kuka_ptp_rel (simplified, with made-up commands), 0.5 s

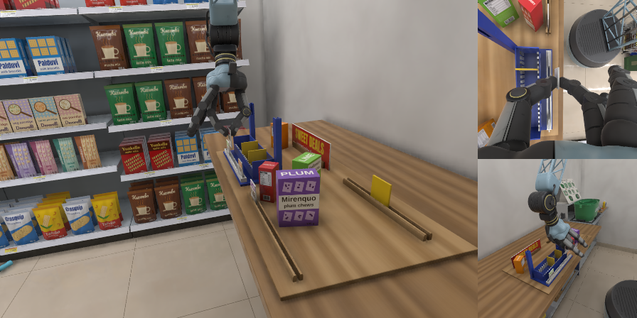R joints -9 80 28 82 126 -58 83, 623 229 941, -23 -37 -90, -94 33 10, 0, tips 0 -11 175, 30 101 174, 0 9 177, -30 103 174. Torso joints 876. Camera 303 -426 1126, 44 83 -36, 87 -49 -7

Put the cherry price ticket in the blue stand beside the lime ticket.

PTP_REL {A1 -5.74, A2 7.51, A3 1.90, A4 -13.78, A5 1.68, A6 -4.85, A7 -2.17}
SET_index({index_x 0.0, index_y -6.8, index_z 3.5})
